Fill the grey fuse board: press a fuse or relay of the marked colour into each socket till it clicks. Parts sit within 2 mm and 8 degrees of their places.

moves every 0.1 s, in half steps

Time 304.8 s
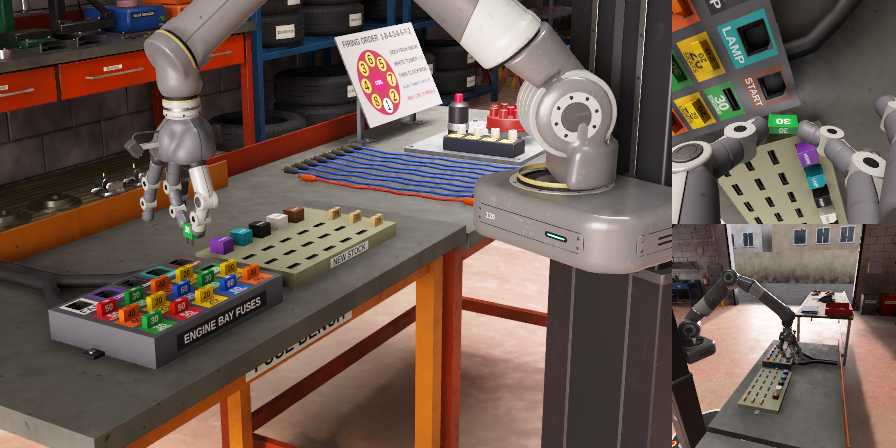C516 R438617655501600502444499583025t500474675i530595676m500522677r470594676e510496612

R511492480502534498500
R511496480502534498500
R509500480502532498500
R511500478502532498500
R513498478502532498500
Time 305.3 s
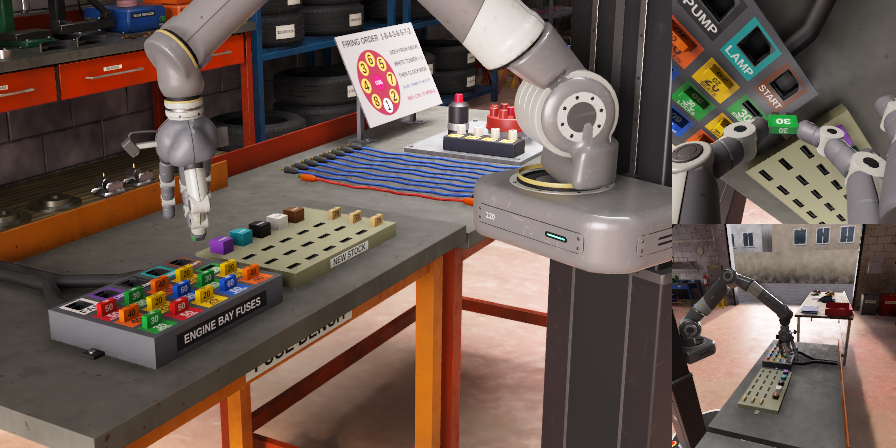C516 R441616649504600503474498597025t500474675i530595676m500522677r470594676e511495604

R511500478502532498500
R509500480502534498500
R511502480500534498500
R511504480500532498500
R511508482502532498500
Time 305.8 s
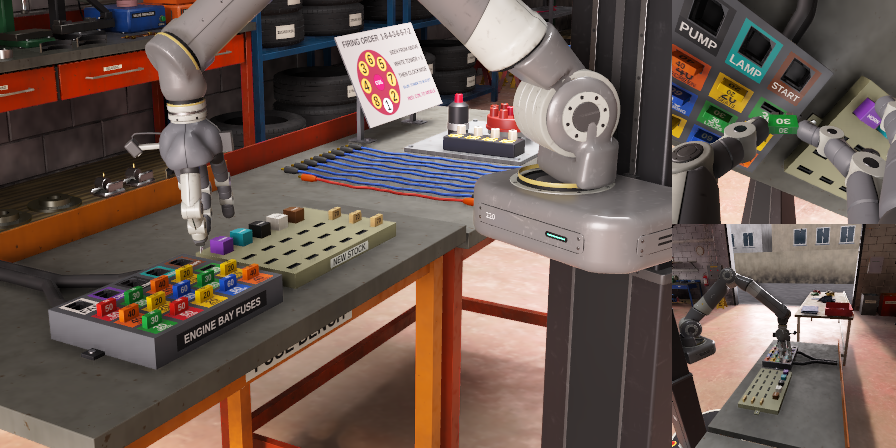C516 R444616644506600502506497600025t500474675i530595676m500522677r470594676e511496598

R507514483502532498500
R506518487500534498500
R505518491500534498500
R504514497500532498500
R502512498500532498500
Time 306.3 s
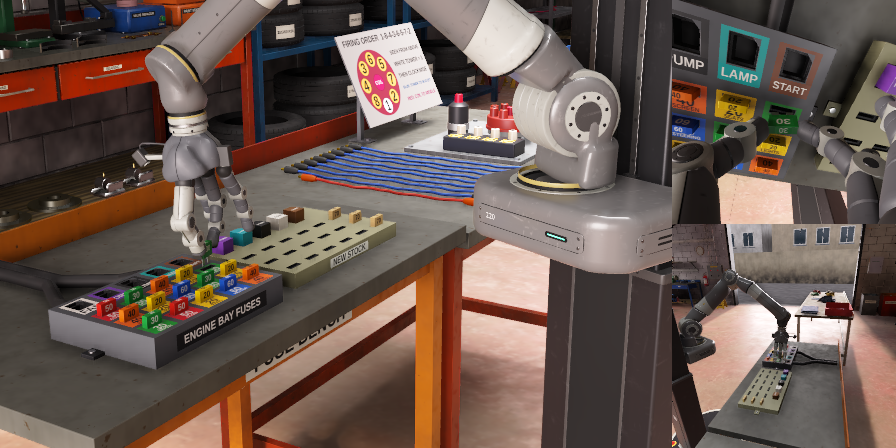C516 R446621641509600500538497592025t500474675i530595676m500522677r470594676e509499594

R500508500500534498500
R498504500500530498500
R500502500500518500500
hold
hold
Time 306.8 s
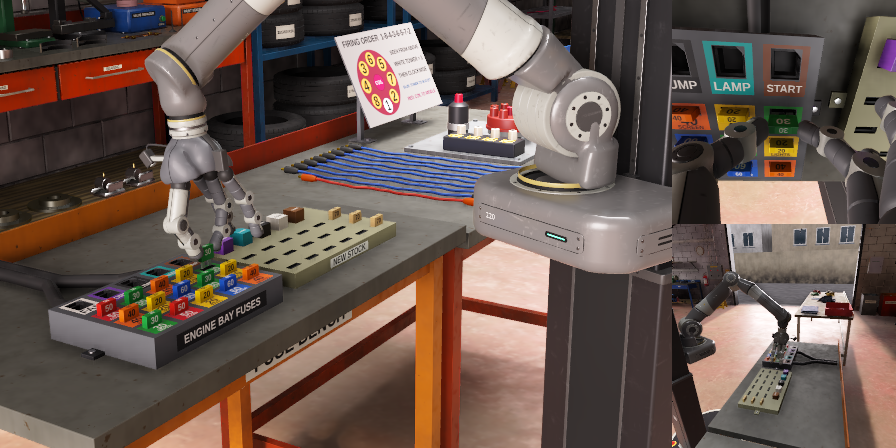C516 R445622641509600498554496584025t500474675i530595676m500522677r470594676e507501593

hold
hold
R502502500
R504506501
R502512500
R500514500
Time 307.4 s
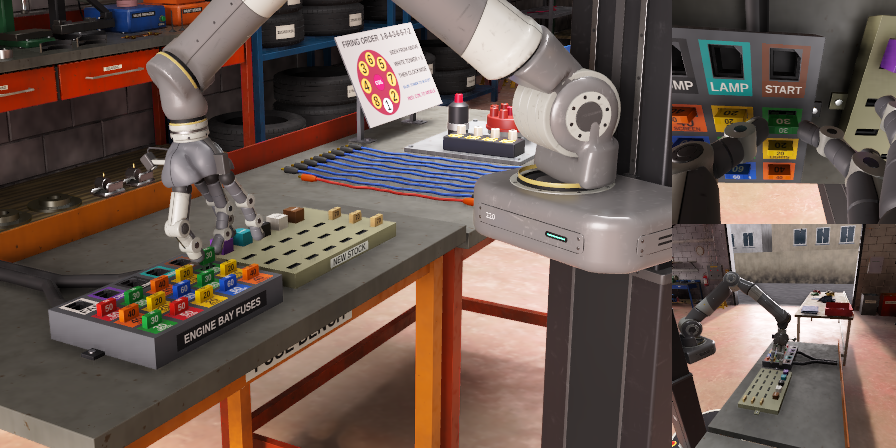C516 R446624641509600498554496584025t500474675i530595676m500522677r470594676e507502593

R500512500
R500512500
R500512500
R500510500
hold
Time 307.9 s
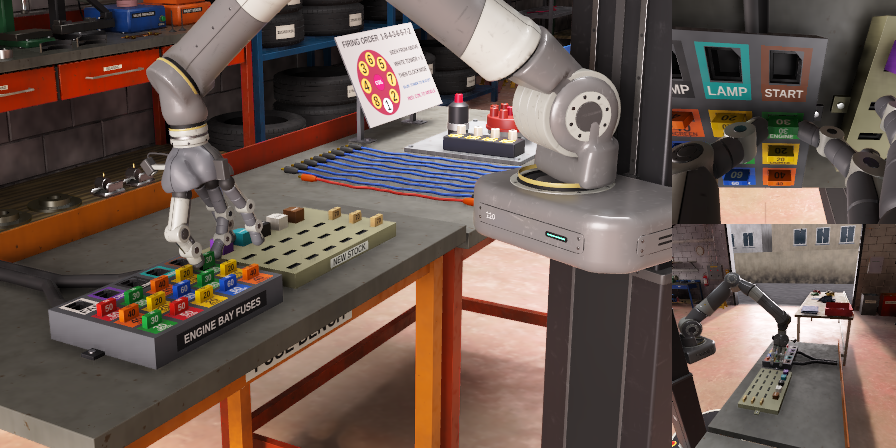C516 R446625641509600498554496584025t500474675i530595676m500522677r470594676e505503593

hold
Rt500507498m500491497
R500502500t500502499m500497499
Rt500499500m500501500
Rt500498500m500502500
R500500500m500501500
R500498500t500499500
R500494500502500502500i500502499m500501500r500502499
R502490500505500505500
